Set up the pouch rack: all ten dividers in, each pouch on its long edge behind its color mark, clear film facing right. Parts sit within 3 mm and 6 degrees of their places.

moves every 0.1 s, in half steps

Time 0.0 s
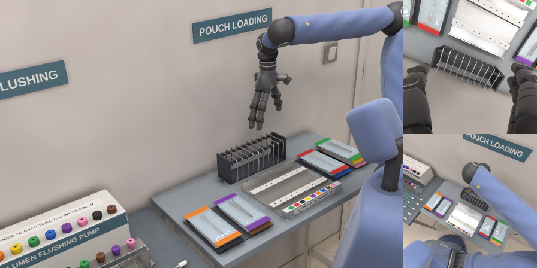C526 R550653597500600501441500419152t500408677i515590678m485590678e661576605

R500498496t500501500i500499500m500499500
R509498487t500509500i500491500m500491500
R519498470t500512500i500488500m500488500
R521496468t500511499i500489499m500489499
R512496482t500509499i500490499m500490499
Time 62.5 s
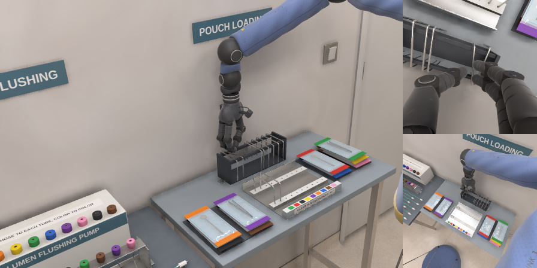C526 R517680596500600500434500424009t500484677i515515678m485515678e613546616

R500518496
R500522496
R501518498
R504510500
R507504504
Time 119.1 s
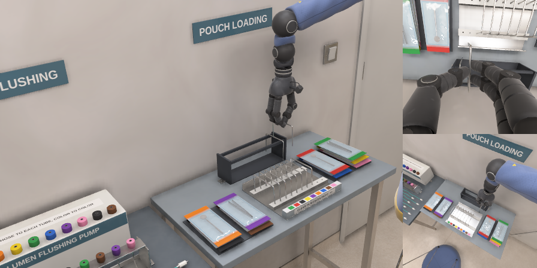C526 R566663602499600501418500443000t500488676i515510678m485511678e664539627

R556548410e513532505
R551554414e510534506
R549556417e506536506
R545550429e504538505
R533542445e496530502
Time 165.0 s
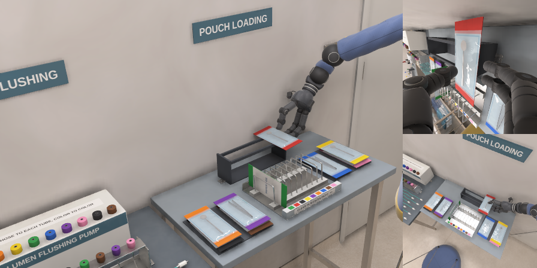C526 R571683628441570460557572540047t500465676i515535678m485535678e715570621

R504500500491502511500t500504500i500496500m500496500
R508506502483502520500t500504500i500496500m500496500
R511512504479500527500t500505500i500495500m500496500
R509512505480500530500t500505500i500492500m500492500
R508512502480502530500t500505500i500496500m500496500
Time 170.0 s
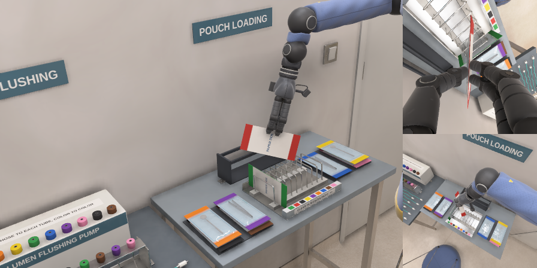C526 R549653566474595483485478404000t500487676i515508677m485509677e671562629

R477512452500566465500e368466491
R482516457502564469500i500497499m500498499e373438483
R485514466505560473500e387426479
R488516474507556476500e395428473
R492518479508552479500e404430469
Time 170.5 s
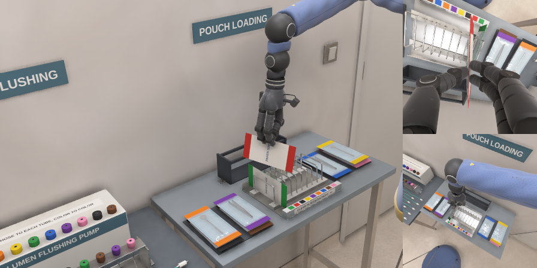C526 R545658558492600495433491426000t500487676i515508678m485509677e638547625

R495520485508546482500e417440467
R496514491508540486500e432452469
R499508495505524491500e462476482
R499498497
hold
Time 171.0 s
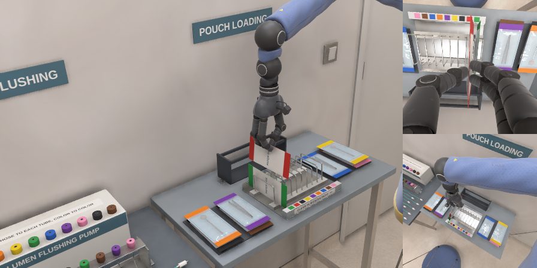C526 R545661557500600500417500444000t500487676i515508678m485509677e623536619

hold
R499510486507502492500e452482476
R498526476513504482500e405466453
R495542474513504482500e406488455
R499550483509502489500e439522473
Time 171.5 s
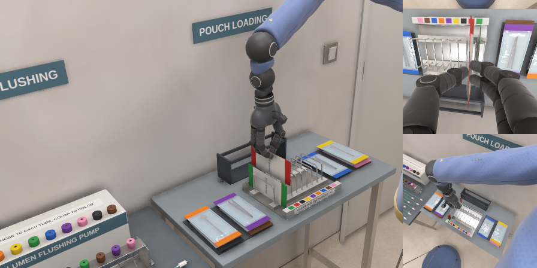C526 R544668553510599507416512447000t500487676i515508678m485509677e609532612

R506554494e472538493
R509550501e491540504
R508542502e495534504
R505534499
R500518496
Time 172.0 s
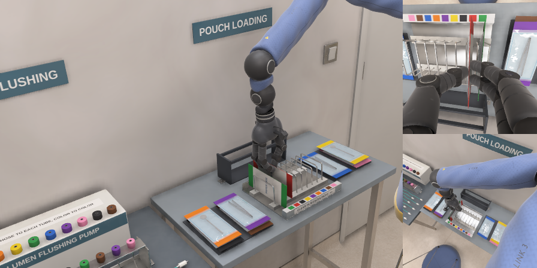C526 R546680554511599507416513447000t500487676i515508678m485509677e604540611

hold
hold
hold
hold
hold
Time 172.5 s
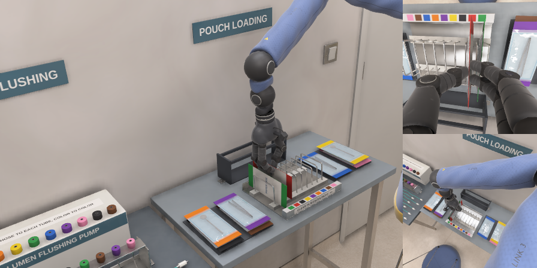C526 R546680554511599507417513447000t500487676i515508678m485509677e604541611

R503502499
R504508500
R505512499
R505510499
hold
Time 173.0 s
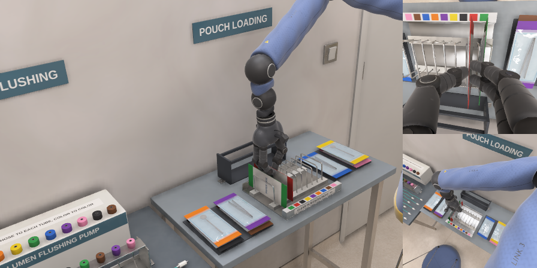C526 R547683554511599507417513446000t500487676i515508678m485509677e604543612

Ri500497499m500498500
R499498497t500501500i500499500m500499500
Rt500499500i500501500m500501500
Rt500498500i500502500m500502500
hold
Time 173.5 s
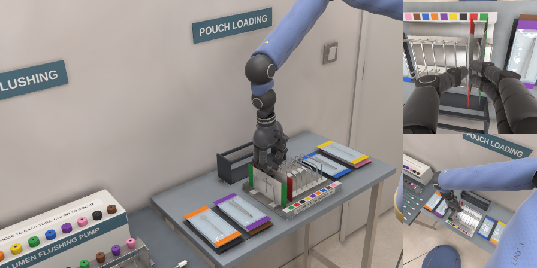C526 R546683554511599507417513446002t500486676i515509678m485511678e605543612

hold
Rt500501500i500503500m500501500
Rt500500501i500503500m500502500
Ri500503500
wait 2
R500492496
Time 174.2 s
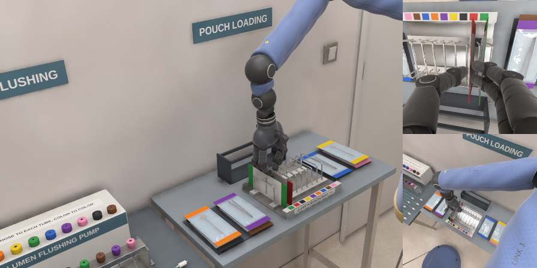C526 R546683554511599507417513447005t500485677i515513678m485513678e605543612

R500486496t500496499i500504500m500504500
R501476498500496500500t500488499i500512500m500513500
R499472497498488499500t500480499i500520500m500520500
R492470490498478499500t500475500i500526500m500526500
R482474483496468500500t500473500i500528500m500527500e488480488
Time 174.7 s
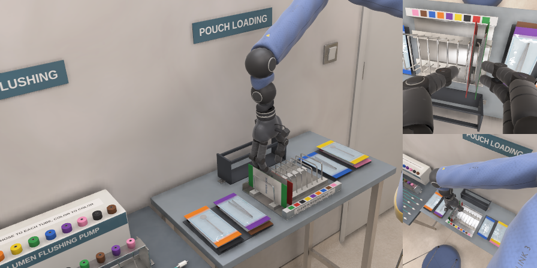C526 R545677553510599507423513437050t500463676i515535678m485535678e605539612

R473482475494458499500t500474500i500527500m500527500e482484487
R470492473493450500500e479490485
R470496473493444500500
R471496474492438502500t500497500
R471498474492434502500m500501500
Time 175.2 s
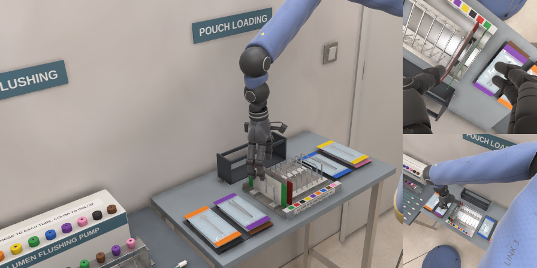C526 R537676547507600505463507407094t500441676i515557678m485558678e599536607

R471498474492434502500e482490487
R470498473492432502500
R468496472493432503500
R471498471493434503500
R472498472493434503500e484492488
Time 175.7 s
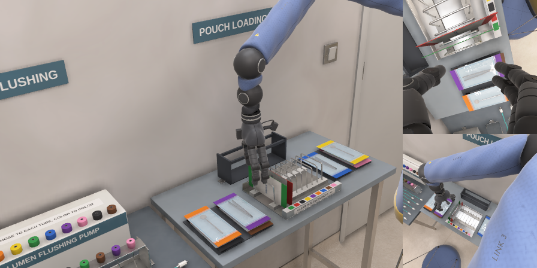C526 R529676540503600502523501403094t500441676i515558678m485558678e593533603

R471498474495434504500e481488484
R470498473496434507500e483490485
R470500473497434505500e476492479
R470502473499434502500
R473510475500434500500
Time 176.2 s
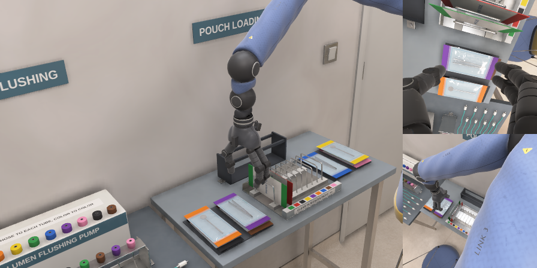C526 R521676534500600500575500434094t500441676i515558678m485558678e586530597

R477518477500434500500
R482526483500434500500e471506478
R488532488499434502500e476506481
R495536492499434502500e478508482
R499534495499436502500e489528498
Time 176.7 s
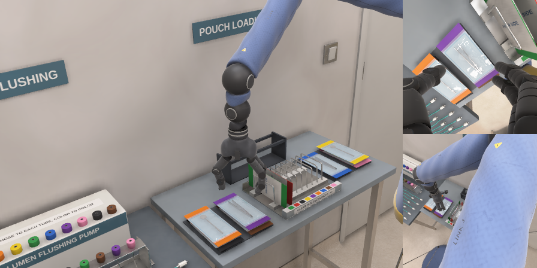C526 R518685531500600500599500488094t500441676i515558678m485558678e578530591

R502534497500434500500e497544510
R501532498500436500500e496538507
R501528498500440500500e493528500
R500522496500446500500e501536510
R500518496500456500500e503536511
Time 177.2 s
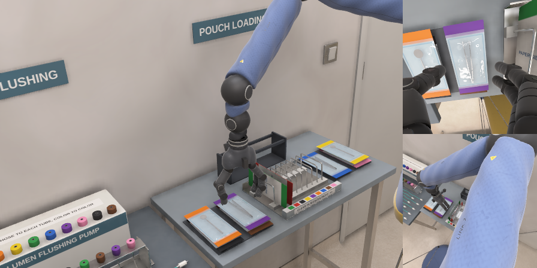C526 R518693531501600500591499541094t500441676i515558678m485558678e577539592

R501514498499466502500
R501510498499474502500e501514503
R502508497500482500500e503520507
Re505516508
R501500498500498500500
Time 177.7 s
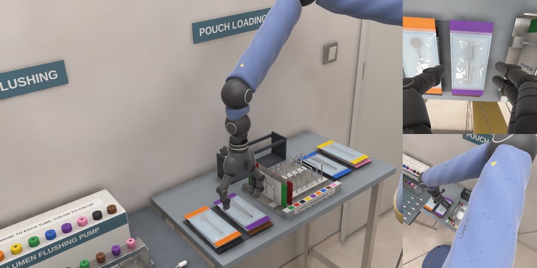C526 R518695531500600500583500556094t500441676i515558678m485558678e577543593

R499496497
hold
hold
hold
R500516496503500499500e502536508
R500532496e501564510
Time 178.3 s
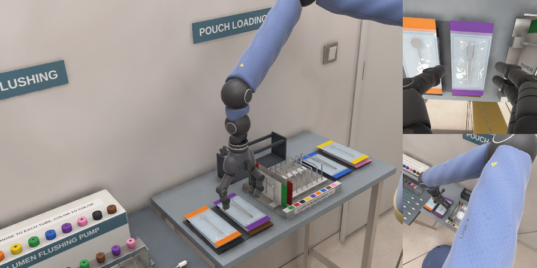C526 R517696531500600500583500556094t500441676i515558678m485558678e578545594

R502538497e500562507
R501532498
R502528497
R499522497
R499514497
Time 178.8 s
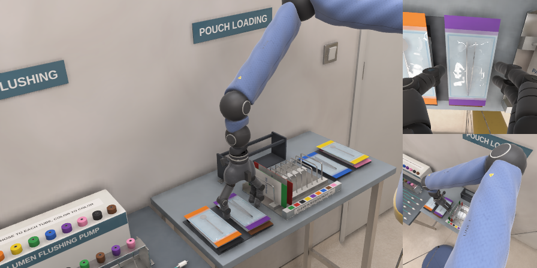C526 R517705531501600501583499556094t500441676i515558678m485558678e577555594

R501504498
hold
Rt500505500i500496500m500496500
Ri500495500m500495500
R499498497501500498500i500495500m500495500
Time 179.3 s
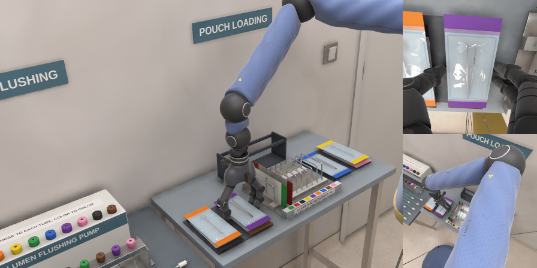C526 R518706531500600501583499556089t500444676i515555678m485555678e577556595

Rt500500501i500495500m500495500
Rt500502500i500499500m500498500
Rt500504500i500498500
Rt500505500i500499500
Rt500505500i500498500m500498500
hold
Ri500497500m500497500
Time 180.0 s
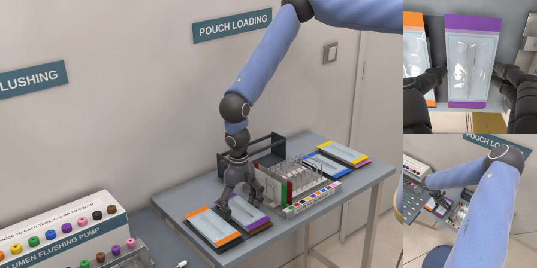C526 R517706531501600501583498556085t500446677i515553678m485553678e577556594

hold
hold
R502486497
R500472496
R499452497
R499436497
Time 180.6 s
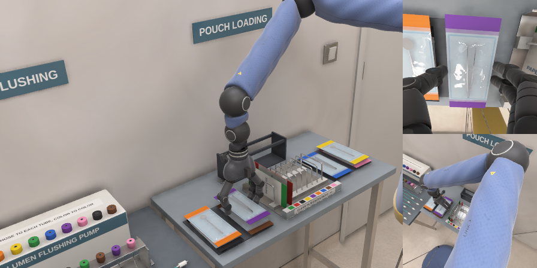C526 R518699531501600501583499556084t500446677i515553678m485553678e578553595

R499414497e517438507
R502400501e521428508
R513404522e539434521
R525424548e555448533
R537456575502500497500e563464539
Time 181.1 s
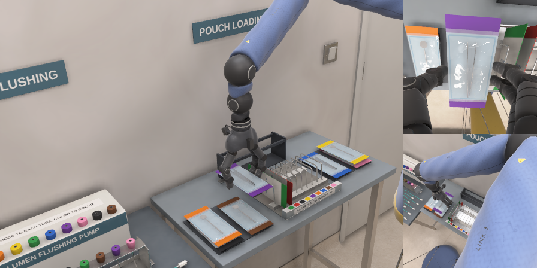C526 R521677538501600501583499556083t500447677i515552678m485553678e586536599

R545482592e566482541
R549498599502500497500e570494544
R549498599502500497500t500504500i500497500m500497500e571496542
R549498599502500497500e572496540
R548496596502500497500e575504542
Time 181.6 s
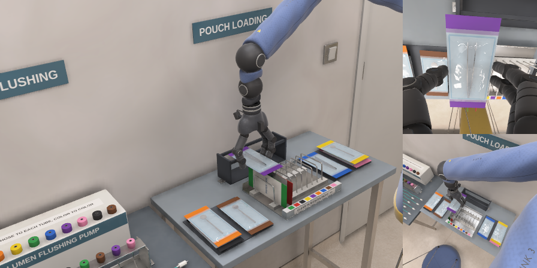C526 R534677565504600503582496556082t500447677i515552678m485552678e606532610

R550498597502500497500e582530546
R550498597503500495500e581532544
R550498600e574516532
R547496598504500498500e569498525
R548498596504500498500e573518527
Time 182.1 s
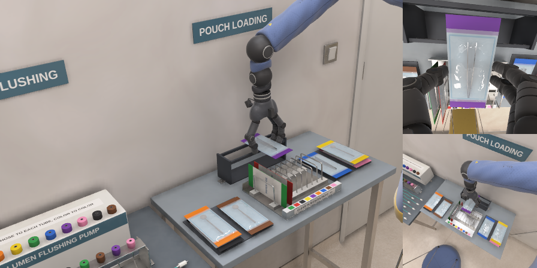C526 R547677591506600504582492556082t500448677i515552678m485552678e627535620

R548496596504500498500e574534528
R550498600505500496500
R549498599
R545502589504500498500
R538506576
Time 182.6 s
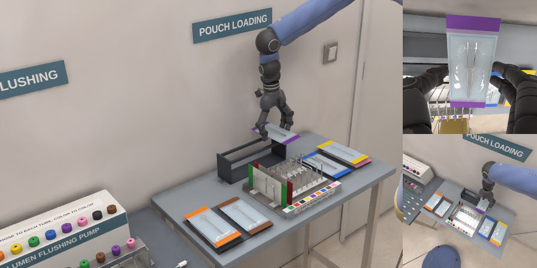C526 R560678617509599506582489556082t500448677i515552678m485552678e645539625

R524516549
R512524523501500498500
R504518505
R501506498503500499500
hold
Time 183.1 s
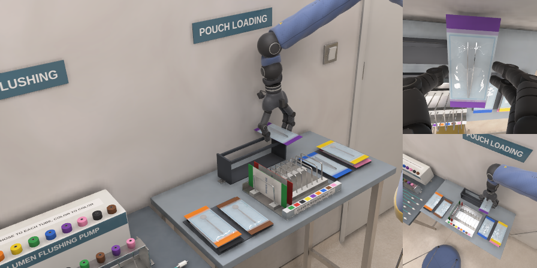C526 R563682622510599507582488556081t500448677i515552678m485552678e648542626

hold
R499506497
R499518497i500497500m500496500
R499522497
R499516497m500497500
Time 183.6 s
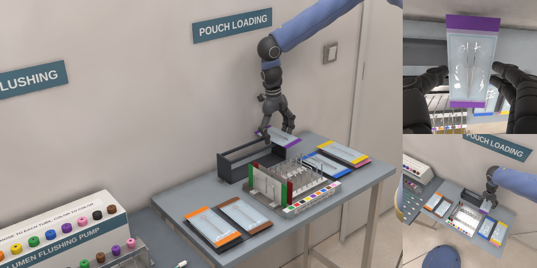C526 R563686622510599507582488556081t500448677i515551678m485551678e647544626

R499508497t500501500i500499500m500499500e501520503
Rt500499500i500501500m500502500
Rt500498500i500503500m500503500
Rt500496500i500504500m500504500
Rt500495500i500505500m500505500
Rt500494500i500506500m500506500
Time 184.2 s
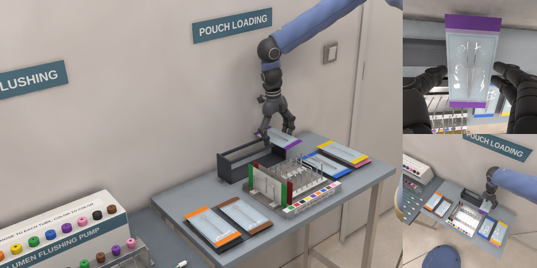C526 R562687622510599507582488556088t500444677i515555678m485555678e647546626

Rt500495500
hold
hold
Rt500500499i500499500m500499500
R502496497497500505500t500501500m500499500
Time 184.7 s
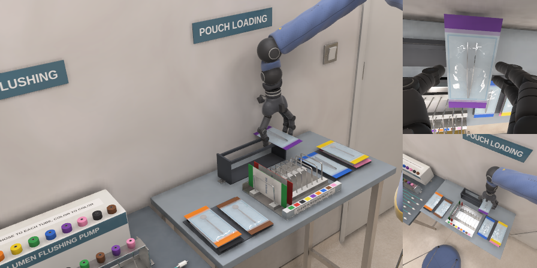C526 R562687622509599507582489556097t500440677i515559678m485559678e647546626

R504494498491500511500t500504500i500497500m500496500
R509490501486500520500i500499500m500498500
R511486504483502525500t500502500i500497500m500497500
R513484505481502528500t500503500i500495500m500496500
R513484505481500528500m500495500
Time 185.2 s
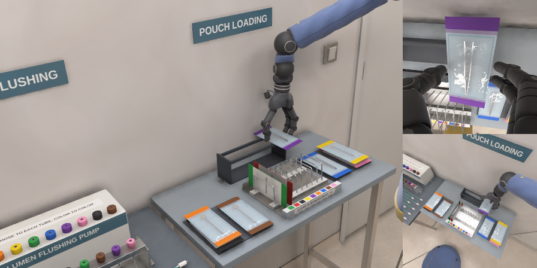C526 R564684623490599494582512556088t500444677i515554678m485555678e668549628

R513488505481500528500t500503500i500495500m500495500
R513492505481500528500t500504500i500495500m500495500
R513492505479500527500t500504500i500495500m500495500
R515494506479500527500t500504500i500495500m500495500
R515494506481500528500t500505500i500495500m500495500
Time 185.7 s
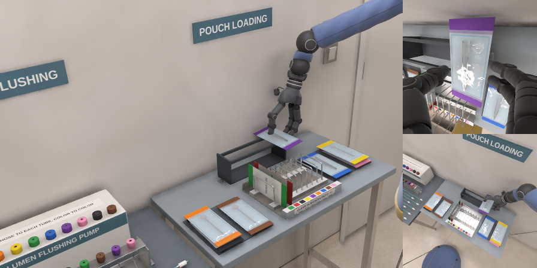C526 R567683625467592477576540552076t500449677i515548678m485547678e692556627

R515496506481500528500t500505500i500495500m500495500
R517498507480500530500t500505500i500495500m500495500
R517500507481500528500t500505500i500495500m500495500
R515500506482502527500t500505500i500495500m500495500
R513500505483502525500t500505500i500495500m500495500
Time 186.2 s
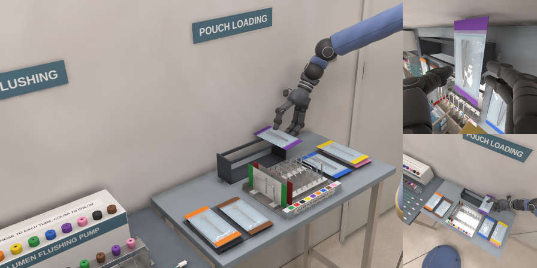C526 R570683627447576463563565543062t500456677i515541678m485541678e708563623

R513502505487500518500t500505500i500495500m500495500
R510500503493500512500t500505500i500495500m500495500
R503498499496500507500t500505500i500496500
Rt500503499i500497499m500497499
Rt500503500i500499500m500499500
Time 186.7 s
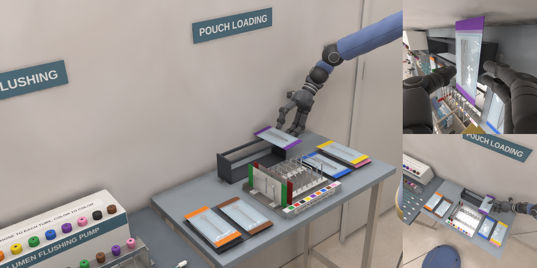C526 R571683628441570459557572539049t500463676i515535678m485535678e713566622

Ri500499500
R503498499499500502500t500503500i500496500m500496500
R506502501493502512500t500505500i500495500m500495500
R510506506487502522500t500505500i500495500m500495500
R513510505481502528500t500505500i500495500m500495500e513528494
R510510503480500530500t500505500i500495500m500495500
